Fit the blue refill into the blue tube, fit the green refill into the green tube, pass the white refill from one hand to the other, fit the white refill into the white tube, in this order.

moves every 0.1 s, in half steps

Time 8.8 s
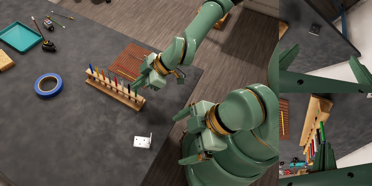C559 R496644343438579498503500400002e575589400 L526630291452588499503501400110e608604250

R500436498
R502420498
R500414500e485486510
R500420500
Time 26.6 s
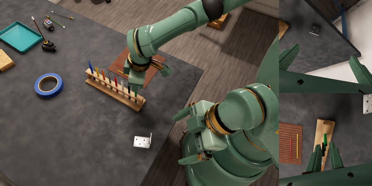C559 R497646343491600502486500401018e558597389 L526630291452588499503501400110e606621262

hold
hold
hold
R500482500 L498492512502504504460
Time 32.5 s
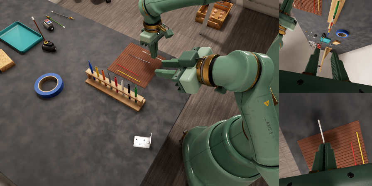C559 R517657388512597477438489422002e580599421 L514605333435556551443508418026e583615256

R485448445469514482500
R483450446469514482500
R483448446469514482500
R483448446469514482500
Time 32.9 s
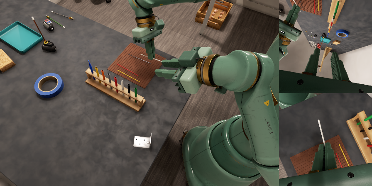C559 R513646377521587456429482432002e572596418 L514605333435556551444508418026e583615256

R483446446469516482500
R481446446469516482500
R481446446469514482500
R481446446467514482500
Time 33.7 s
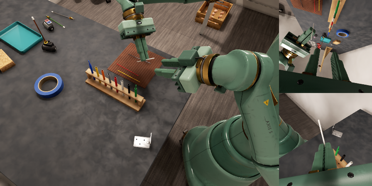C559 R505624355526553419412479458002e562593409 L514604335435555552443508419026e583614256

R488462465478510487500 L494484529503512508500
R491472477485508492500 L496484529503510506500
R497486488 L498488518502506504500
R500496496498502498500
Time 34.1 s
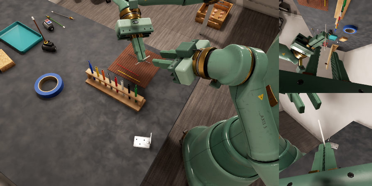C559 R503618349524542412408481465002e561593407 L513601340436552557437507423026e580613257

hold
hold
L493504505502502500492
R502498500 L485510512504502500500
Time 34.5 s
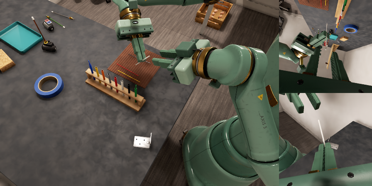C559 R503618349524541412408481466002e561593407 L512601340436551558436507423017e580612257

L480514517508502497500
L480514517508504497500
R500500500 L482512516508504497500
L483512512506502497500
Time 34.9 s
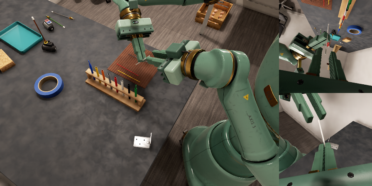C559 R503618349524541412408481466002e561593407 L508604344439550562435513425018e578611257

L491506507504502498500
hold
hold
L502500500500500500482
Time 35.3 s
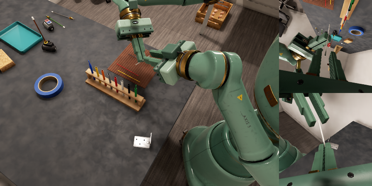C559 R503618349524541412408481466002e561593407 L507605345440549563434514426018e577611257

hold
hold
hold
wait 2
R502498500500500500516
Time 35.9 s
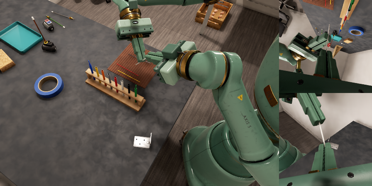C559 R503618349524542412408481466002e561593407 L507605345440549563434514426001e577611257

hold
hold
R500500500 L500498500
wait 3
R498492512
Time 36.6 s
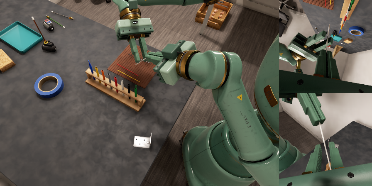C559 R503618349524541412408481466018e561593407 L507605345440550563434514426001e577611257

R494486529
R488480552 L496500500496500499500
R486478568 L490500499489502493500
R485484576 L482500498480504488500
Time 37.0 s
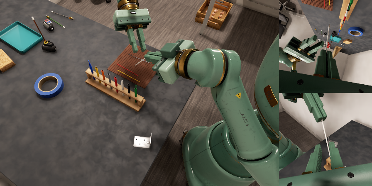C559 R501614359524541412408481466018e560588411 L506605345441553561434513426001e575610258

R487492574498498500500 L473502497476504485500
R489496558 L469502496472504483500
R493498539 L469502494470506484500
R498500518 L469504496469506482500
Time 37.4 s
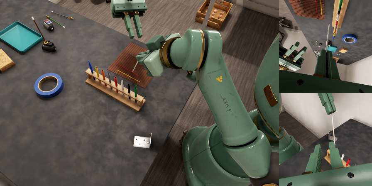C559 R498613372525540412408481465018e556582413 L499606344450570551433506426002e565601264

L471508498471506481500
R502498500 L475514497476504485500
L479522497480502488500
L488528498
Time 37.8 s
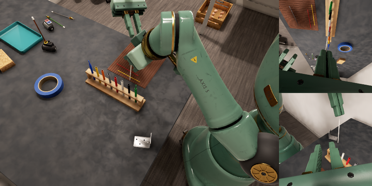C559 R498613372525541412408481465018e556582413 L494609344460583539431501428002e558592271

L498530498496500499500
L502520498
hold
hold
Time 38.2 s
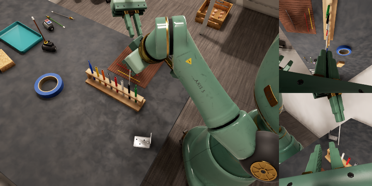C559 R498613372525541412408481465018e556582413 L493614344461584537431500428002e558593271

hold
L491500509498500498500
L480502519497500494500
L469502528495500493500
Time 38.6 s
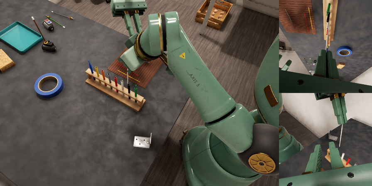C559 R498613372525541412408481465018e556582413 L491614346463585536431500428002e557590273

L464504533493500493500
L468502530495500495500
L478500521498500496500e481454529
L489498509498500498500
